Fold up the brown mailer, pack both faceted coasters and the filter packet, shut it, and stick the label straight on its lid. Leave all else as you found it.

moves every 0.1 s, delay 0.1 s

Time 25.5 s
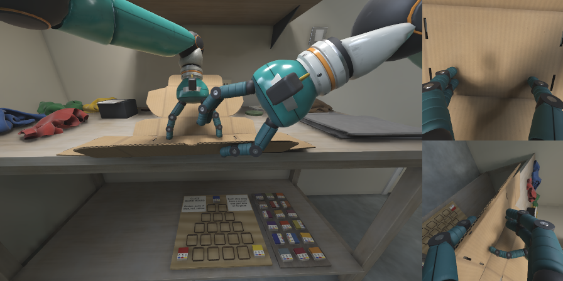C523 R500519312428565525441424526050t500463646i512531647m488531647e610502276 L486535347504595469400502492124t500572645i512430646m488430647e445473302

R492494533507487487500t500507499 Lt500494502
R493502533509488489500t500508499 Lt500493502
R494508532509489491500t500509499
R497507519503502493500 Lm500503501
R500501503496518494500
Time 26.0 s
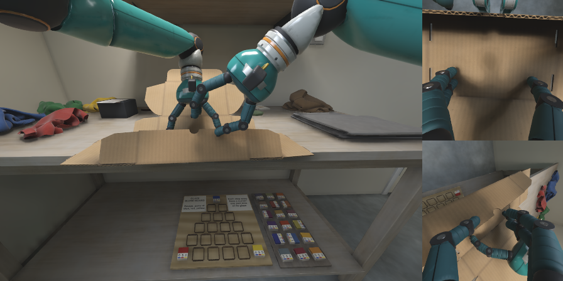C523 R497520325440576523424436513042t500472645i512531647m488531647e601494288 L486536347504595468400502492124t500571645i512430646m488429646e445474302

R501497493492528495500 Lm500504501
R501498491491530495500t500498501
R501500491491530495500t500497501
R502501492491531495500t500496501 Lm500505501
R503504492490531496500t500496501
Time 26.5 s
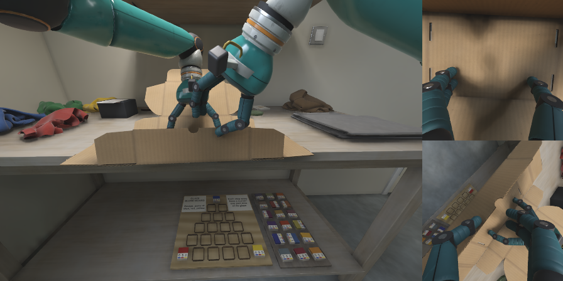C523 R499519321464585538440448561043t500470645i512531647m488531647e591494294 L486536347504595468400502492124t500571645i512430646m488429646e445474302

R504505492490530496500t500496500
R504507491490530495500t500497500e475494512 Lm500506502
R504508491490530495500t500498500e480481514
R505510491490531496500e484473514 Lt500493502m500506503
R506512490491530496500e486473513
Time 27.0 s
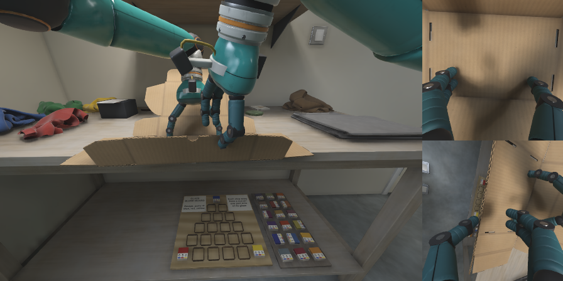C523 R502523316489593535477463590047t500467646i512531647m488531647e579488300 L486536347504595468400502492124t500571645i512430646m488429646e445474302

R504509493494520497500t500501500e490482508 Lm500507503
R502504498497508499500
hold
Lm500508502
Lt500493502
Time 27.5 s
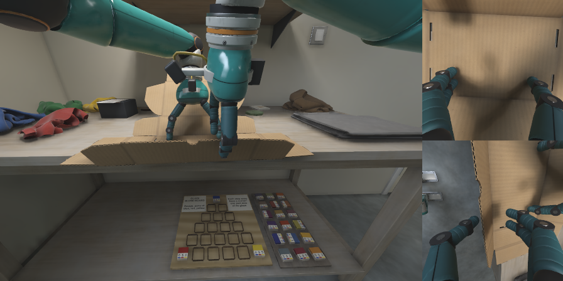C523 R503525314497595531492469595046t500467646i512531647m488531647e577483302 L486536347505595468400502492124t500571645i512430646m488429646e444474302

hold
Lm500508503
Lt500492502
Lm500509503
R500501502
hold
Lt500492503m500510503
Rt500497500i500504500m500504500 L499508499t500489501i500507500m500510501
L499499499t500486500i500513500m500513500
Ri500503500m500503500 L496488498501500499500i500512500
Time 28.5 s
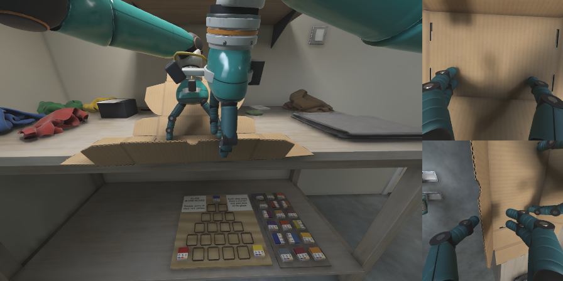C523 R503525314497595531492469595049t500466646i512533647m488533647e577483302 L485535347504595468400502492119t500569645i512435647m488431646e444474302

L488476496504500500500t500491500i500512500m500512500
L479469492507500501500t500496500i500512500m500512500
L474466489509500501500t500496500i500512500m500512500e448480496
L470462488511500502500t500495500i500512500m500512500e448476492
R500502500499500500500 L468465484512497497500t500493500i500512500m500512500e439481484
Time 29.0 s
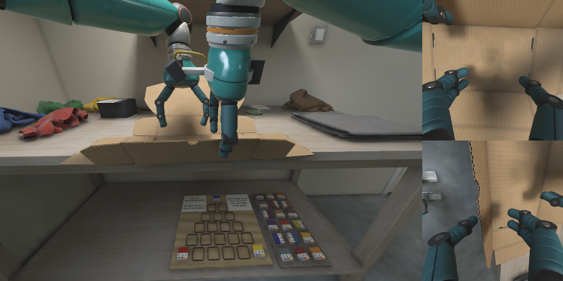C523 R503525314497595531492469595052t500465646i512534647m488534647e577483302 L476521343503598480400502492085t500555645i512454646m488452646e420465300

R501506502498500499500e501497500 L469476477511492486500t500491500i500512500m500512500
R501509504497500499500e503495500 L468488470511488477500t500491500i500505500m500512500
R501510505497500500500e504495500 L466490467511487472500t500491500i500505500m500505500
R501511504497500500500e503497500 L465491465512486470500t500491500i500504500m500504500
R502510505497500500500 L466490464512486470500t500493500i500501500m500501500
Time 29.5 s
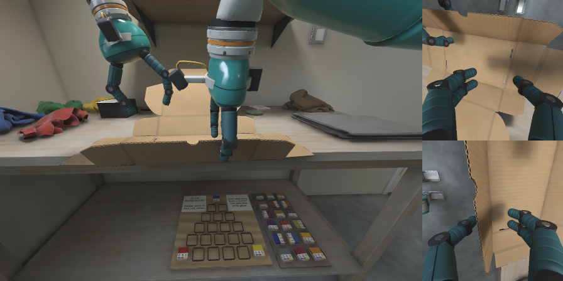C523 R504529315498596527492473596052t500465646i512534647m488534647e579481302 L460510330537593505410537478059t500542645i512465647m488466647e377465274

R502509505497500500500 L468490465511487472500t500488498i500510498m500511498
R502509503497501500500 L476493473509490478500t500495500i500502500m500502500
R501506502498500500500 L483495482507493484500t500496500i500503500m500503500
R501505502498500500500 L487496486505495486500t500500501i500497501m500496501
R501505502 L488496486505495487500
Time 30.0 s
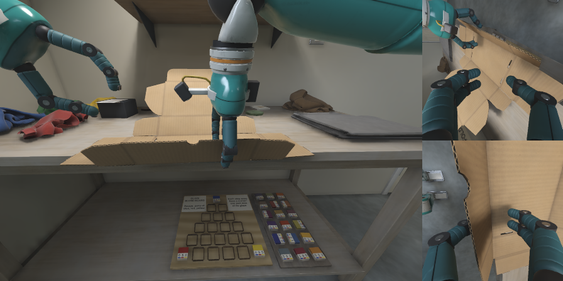C523 R504533317498597522492478597052t500465646i512534647m488534647e579483301 L447505316567568530438574473044t500532645i512471646m488471646e361453239

R501504502499500499500 L488498487505494489500
R501503502498500499500 L491503489503496493500
R500503503498500500500 L496507490
R499503504498500500500 L500509491500500499500
R499503503498500500500 L500509490500500499500
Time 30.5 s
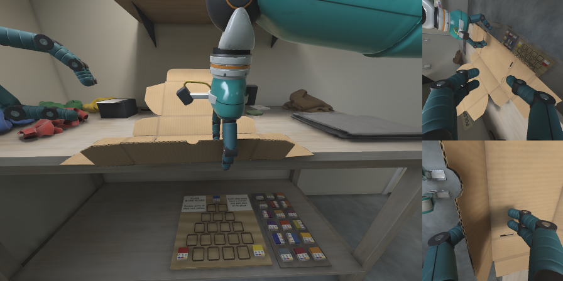C523 R505535319499598519492481598052t500465646i512534647m488534647e579484301 L443507309573557539450583474047t500533646i512469647m488469647e362443230

R500503503498500500500 L500509490
R500503502498500500500 L500509490500499499500
R500503502498500500500 L500509490
R499503503498500500500 L499509490501500499500
R499503503498500500500 L501510490
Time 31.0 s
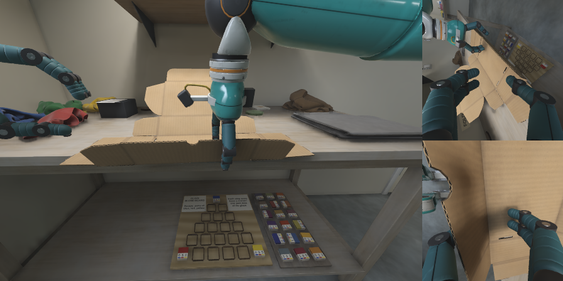C523 R505536320499599515492485599052t500465646i512534647m488534647e578484301 L443511304573556540451583473047t500533646i512469647m488469647e362441228

R500506502 L508524497
R500510501 L516543504e495534529
R500510500 L514537505
L507516503500500500500
R501509500 L500505500
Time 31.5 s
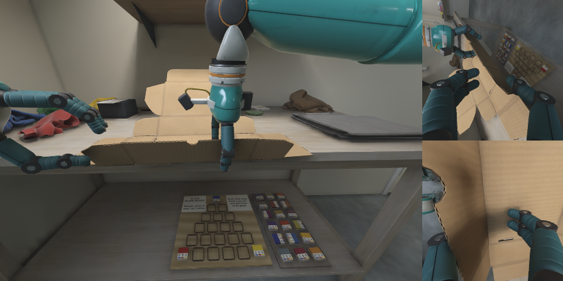C523 R504537321499599516492484598052t500464646i512534646m488534646e578485301 L448525304574554540452584474047t500533646i512469647m488469647e360452237

Ri500501501m500501501
hold
hold
L499500502
L499500503
hold
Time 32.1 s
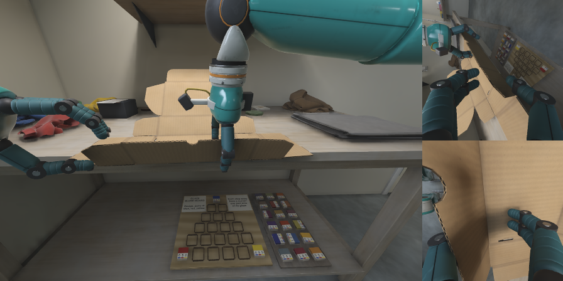C523 R504537321499599516492484598053t500464646i512534646m488534646e578485301 L447525304574554540452584474047t500533646i512469647m488469647e360452237

Ri500502502m500502502
hold
hold
L498498516500501499500
L498495531501502498500
L502493537502505495500e500523516
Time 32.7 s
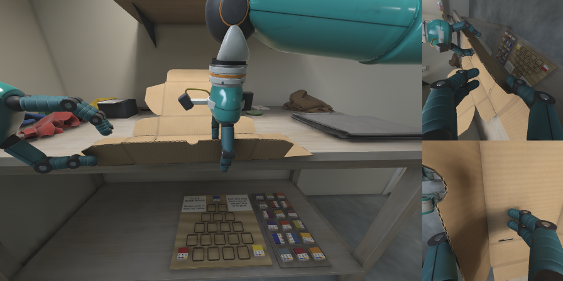C523 R504537321499599516492483598052t500464646i512534647m488534647e578485301 L447523312576552539453585476047t500533646i512469647m488469647e361454240

Rt500501499e499506499 L507491535503507494500e501531517
Ri500503501e499501499 L515492530503509493500e504536520
Rt500499500m500503501 L524492525504511492500e508540524
Rt500499501 L531498515503512491500e510545522
L533501507503514491500e513546520
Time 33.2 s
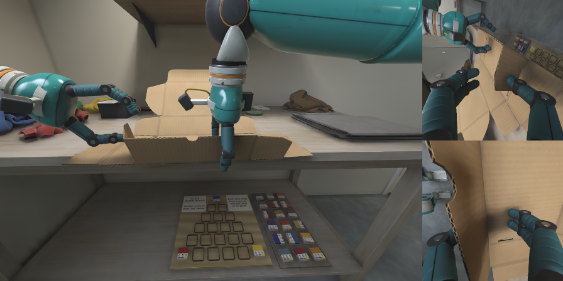C523 R504537321499599517492483598053t500464645i512534647m488534647e578484302 L457520324588540527462592488047t500533646i512469647m488469647e363474251

Ri500503501 L533503498502518493500e517542521
L526505493502519498500t500499500e517531521
L496503503507510505500e505507507
Rm500503501 L464501517514501509500e493488492
L450500524519499510500
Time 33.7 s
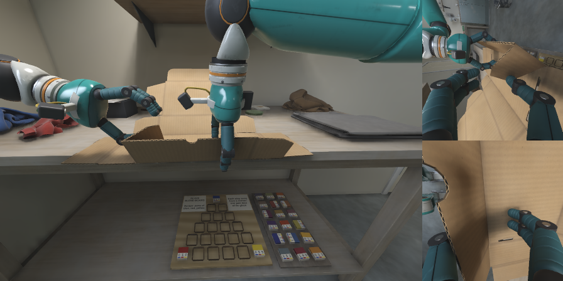C523 R504537321499599517492483598053t500464646i512534647m488534646e578484302 L460521325591540512459591507046t500532646i512469647m488469647e367484256

L452502526520503510500
Ri500503501 L457504528522510511500
L463507531523515510500
L470510537522516508500e518511527
L477512541520515507500
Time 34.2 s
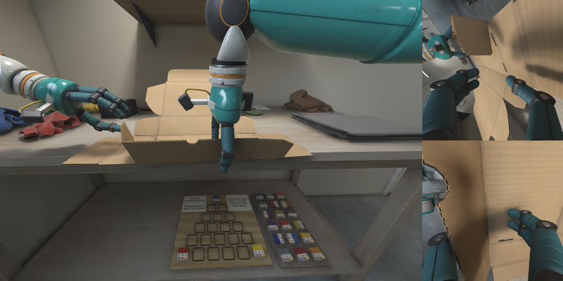C523 R504537321499599517492483598053t500464646i512535646m488535646e578485302 L438524341586549513451572550046t500532646i512469647m488469647e371486261

L485513542516512505500
Rm500503502 L492514541513510503500
L497513538511508502500
L507508525
L515504511502501501500
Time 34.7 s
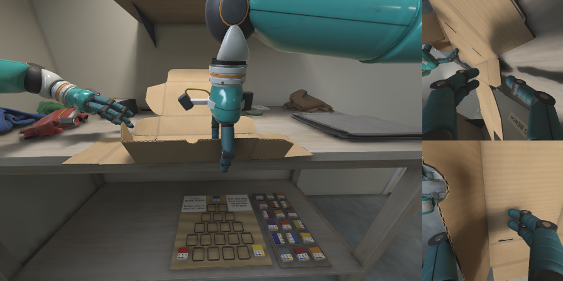C523 R504537321499599517492483598053t500464646i512534646m488534646e578484301 L435529359585551509459556572046t500532646i512469647m488469647e388490280

L519501505
L518500502499499500500
L512496490497497499500e485499488
L507491477494495498500e471497475
L508484473489491495500e470495473
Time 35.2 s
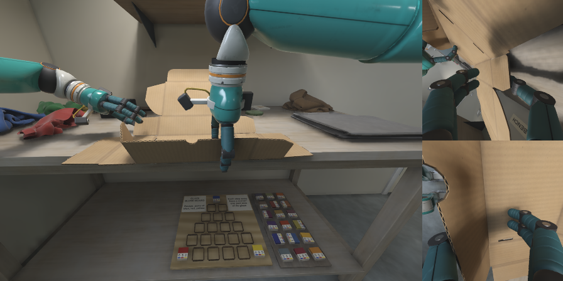C523 R504537321499599517492483598053t500464646i512534647m488534647e578484302 L442527355586551511457559568047t500533646i512469647m488469647e384490276

Ri500504501 L515480477484489493500e477494477
Rm500504501 L523480484483488491500e485495484
L530485490484488489500e492500490
L533491497486488488500
L534498505487489488500
